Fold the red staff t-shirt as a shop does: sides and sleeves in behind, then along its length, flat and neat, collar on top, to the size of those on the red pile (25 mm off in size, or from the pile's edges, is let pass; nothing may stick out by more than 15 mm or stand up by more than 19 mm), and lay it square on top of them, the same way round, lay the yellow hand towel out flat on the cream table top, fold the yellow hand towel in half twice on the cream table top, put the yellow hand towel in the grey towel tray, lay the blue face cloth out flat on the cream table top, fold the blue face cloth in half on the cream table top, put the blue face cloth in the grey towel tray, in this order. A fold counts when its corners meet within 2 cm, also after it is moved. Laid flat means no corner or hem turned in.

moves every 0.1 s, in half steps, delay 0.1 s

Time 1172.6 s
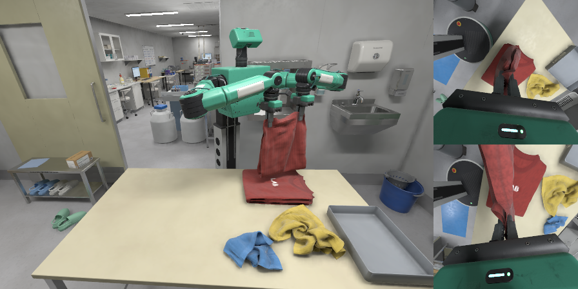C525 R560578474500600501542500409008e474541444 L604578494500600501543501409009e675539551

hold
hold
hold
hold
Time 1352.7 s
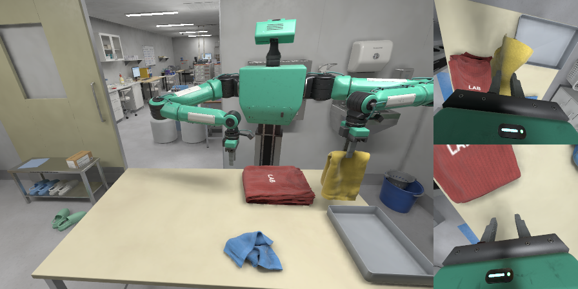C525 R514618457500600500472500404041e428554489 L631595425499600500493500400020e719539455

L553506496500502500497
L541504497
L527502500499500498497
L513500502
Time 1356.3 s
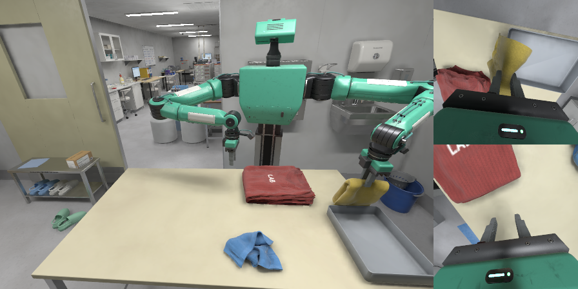C525 R514618457500600500472500404041e428554489 L643619409500599513493513401020e718542453

L496508468504500499497
L496510468504500501500
L496510468504500501497
L496510468504500499497
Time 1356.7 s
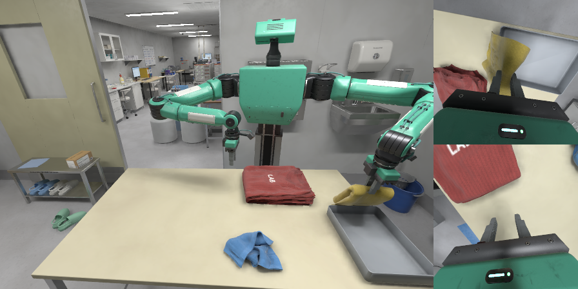C525 R514618457500600500472500404041e428554489 L643621401501598517493517402020e714543446

L496512468504500499497
L497512470506500498497
L497512470506500498497
L497512470504498501497
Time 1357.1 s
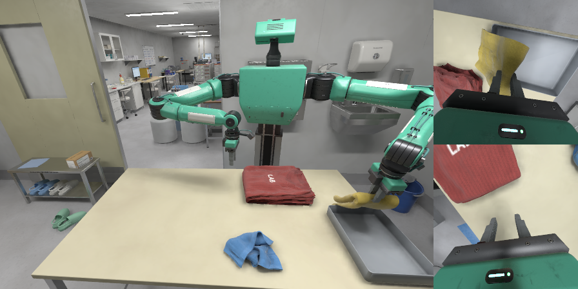C525 R514618457500600500472500404041e428554489 L642625393501598522493522403020e709545440

L498512475503500501497
L498510482502500499497e480498477
L498506488502500499497e484500482
L498500492500500500497e488504487
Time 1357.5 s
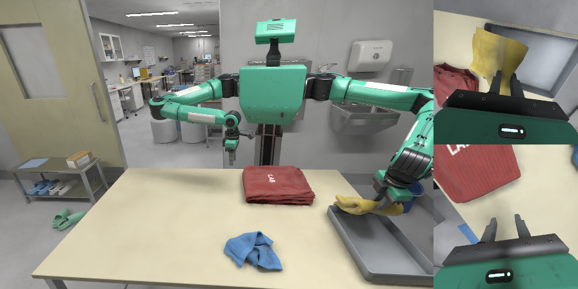C525 R514618457500600500472500404041e428554489 L642628388501597525493525403020e705546436

L499500498499500498497
L501498502499500498497
hold
L499496503500498500497
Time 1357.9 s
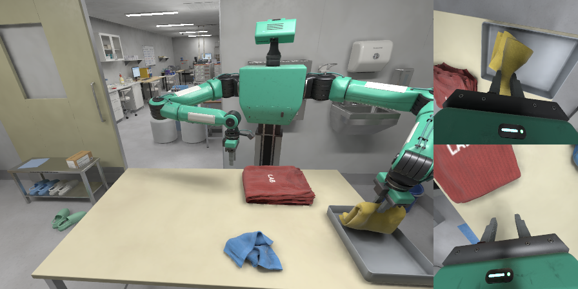C525 R514618457500600500472500404041e428554489 L642628386502597525493525404020e704546434

hold
hold
L499498503
hold
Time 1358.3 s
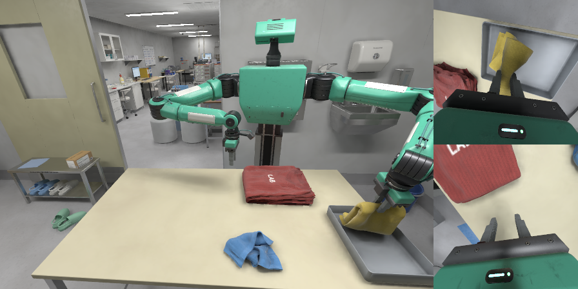C525 R514618457500600500472500404041e428554489 L642628386502597525493525404020e704546435

hold
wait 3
L498500501
L499504496502500499500
L499510490504500501500
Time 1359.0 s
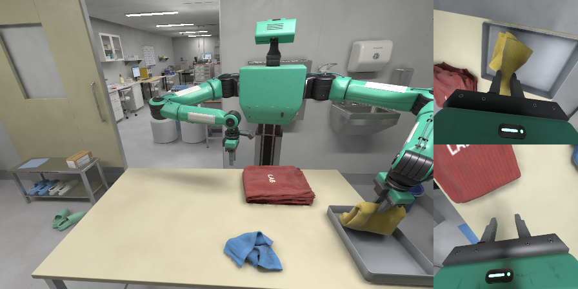C525 R514618457500600500472500404041e428554489 L642629386502597525493525404020e704546434

L498516486
L496518482504500499497
L496520482504500499500
L495520483504500501497
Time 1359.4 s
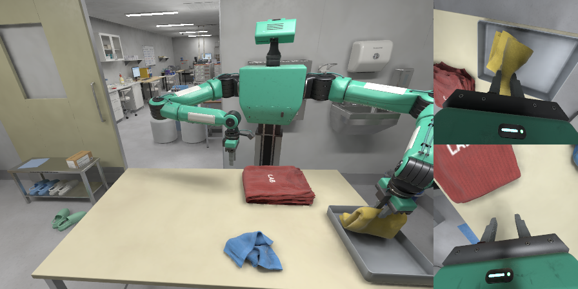C525 R514618457500600500472500404041e428554489 L641633382502596529493529405020e699548430

L496520482504500499497
L496522482504500499497
L496522482506500498497
L496520482504500499497
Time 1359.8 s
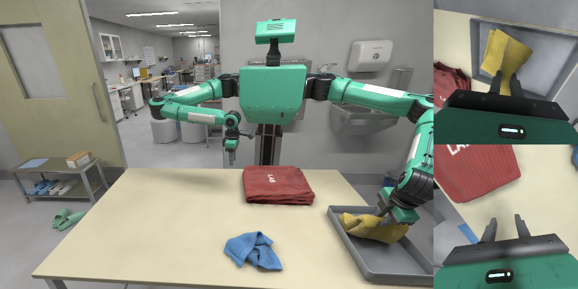C525 R514618457500600500472500404041e428554489 L641637378502595532493532406020e695551427

L496520482504500499497
L499522484504500501497
L496522482504500501497
L496522482504500499497e466514479
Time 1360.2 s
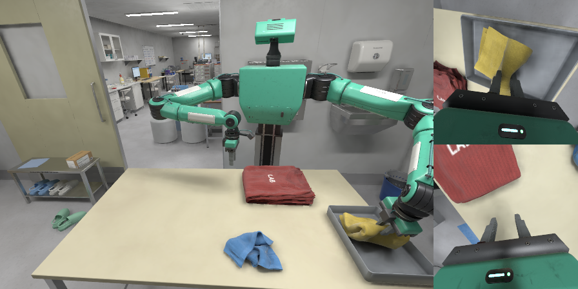C525 R514618457500600500472500404041e428554489 L640643374502593536493536407019e690554423

L496522482504500499497e464512478
L496520482502500499497
L496522482504500499497
L497524484504500499497
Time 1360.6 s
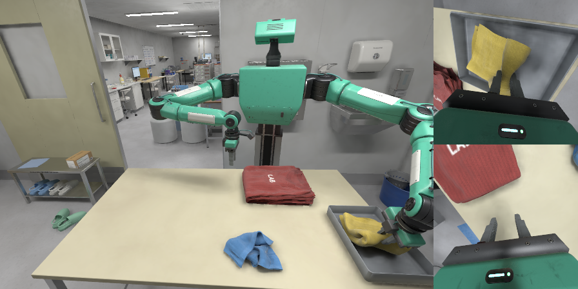C525 R514618457500600500472500404041e428554489 L640648369502592539493539408019e683557419

L497522484502500499497
L499522484502500499497
L499524484502500499497
L498522486500500500497
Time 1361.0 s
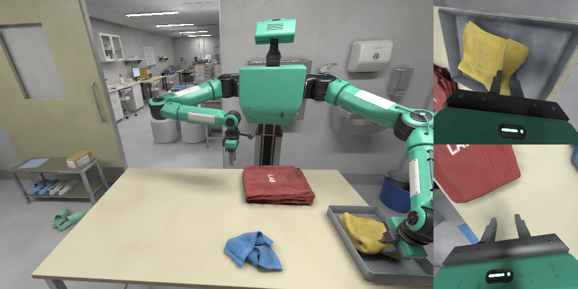C525 R514618457500600500472500404041e428554489 L639655364503591542493542409019e674563416

L498520488500500500497
L499514492499500498497
L499508496499500498497
L498502501500500500497
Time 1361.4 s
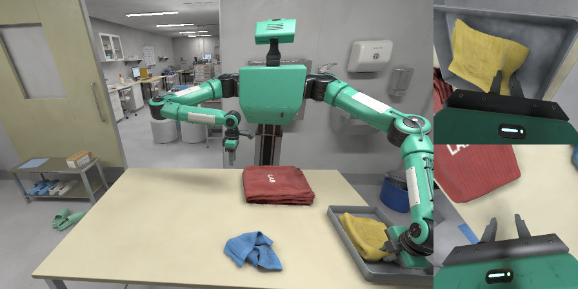C525 R514618457500600500472500404041e428554489 L639659362503591542493542410019e670565415

L499498503500500500497
L501496502500498500497
L501496502500498500497
L501498504500500500491
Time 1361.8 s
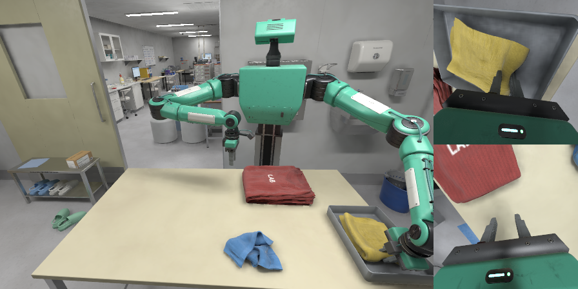C525 R514618457500600500472500404041e428554489 L639659361502590543493543410018e670566414

L499502504499500498491
L499506504497500499511
L501504502491500499500
L501502497484500501509
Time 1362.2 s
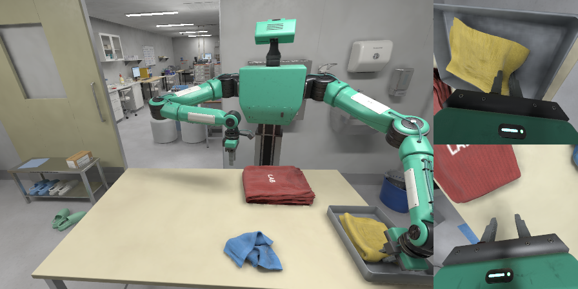C525 R514618457500600500472500404041e428554489 L639660361503591542493542410025e670566414

L500498494480500502500
L498496492477498501508e525484507
L498496492479500500500e521484506
L499496492482500502508e520490508
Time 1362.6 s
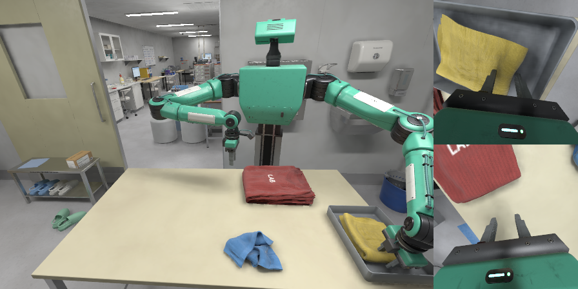C525 R514618457500600500472500404041e428554489 L639661360502596529494529404042e676563417

L500498494484500501500
L500496494485500500504
L498496494490500501500
L499496496494500502500
